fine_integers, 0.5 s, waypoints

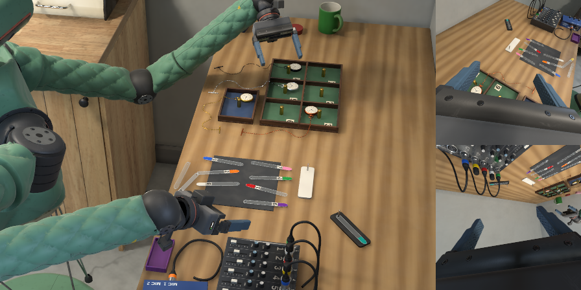R 394 -610 262, 82 19 -53, -27 96 -6, 102. L 869 -62 213, -17 -84 -51, -97 25 -8, 103. Camera -141 -1602 1353, 36 69 -63, 89 -46 0
39358,-60981,26203,-3218,21118,926,10200,86888,-6244,21257,13270,-17906,8493,10300

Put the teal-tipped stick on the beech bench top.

42661,-60366,25662,-4962,22052,-142,9300,85699,-6892,20850,12067,-18808,6730,9400
